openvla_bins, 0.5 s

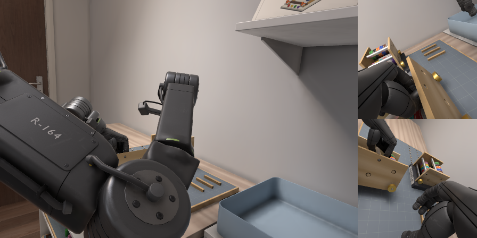R -25 90 619, -6 98 20, -7 -20 98, 37, tips 13 15 105, 17 64 105, 3 64 105, -11 64 102, -23 66 91. L -175 133 731, 21 98 0, -75 16 -64, 0, tips 13 -38 102, 19 -43 105, 4 -37 102, -9 -36 47, -18 -35 42. Base. Camera 401, 6 -98 -20

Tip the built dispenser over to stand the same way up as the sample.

128 128 128 128 128 128 117 128 128 128 128 128 128 128 128 128 128 128 128 128 128 128 138 144 117 166 124 159 0 128 128 128 128 128 128 128 128 128 128 128 128 128 128 128 128 128 128
